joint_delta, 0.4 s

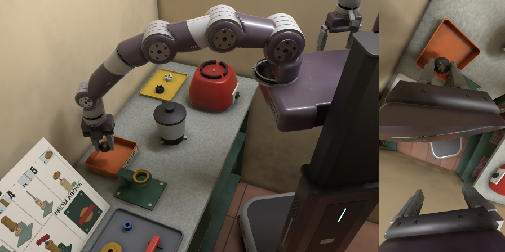R joints -29 -5 26 137 0 22 29, 244 -84 280, 0 0 -100, 0 100 0, 94. L joints 86 76 12 45 0 48 91, 94 728 79, 0 0 -100, -4 -100 0, 37. Torso joints 825. Base. Camera -675 501 899, 71 -6 -71, -12 -99 -4

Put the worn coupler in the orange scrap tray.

R499500500500498500503500 L502513500492501490498463 B500500500
